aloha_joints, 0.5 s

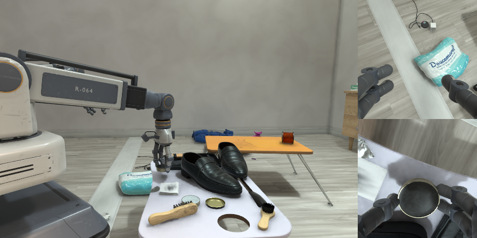R joints 4 81 60 0 -81 -75, 523 -208 304, 0 -1 -100, 34 94 0, 47, tips 0 -31 145, 12 32 146, -12 32 147. L joints 23 96 33 7 -64 83, 593 368 463, 52 10 -85, 27 -96 5, 64, tips 0 41 145, 12 -40 147, -12 -40 146. Torso joints 114. Camera -79 -808 608, 75 65 -14, 66 -76 0
[0.393, 1.674, 0.033, 0.114, -1.125, 1.448, 0.50, 0.000, 0.041, 0.145, 0.012, -0.040, 0.147, -0.012, -0.040, 0.146, 0.078, 1.415, 0.060, -0.006, -1.412, -1.303, 0.37, 0.000, -0.031, 0.145, 0.012, 0.032, 0.146, -0.012, 0.032, 0.147, 0.114]

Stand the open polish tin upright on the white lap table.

[0.390, 1.690, 0.048, -0.010, -1.253, 1.570, 0.51, 0.000, 0.041, 0.145, 0.012, -0.041, 0.147, -0.012, -0.040, 0.146, 0.078, 1.416, 0.060, -0.006, -1.413, -1.300, 0.25, 0.000, -0.017, 0.142, 0.012, 0.021, 0.144, -0.012, 0.021, 0.145, 0.114]
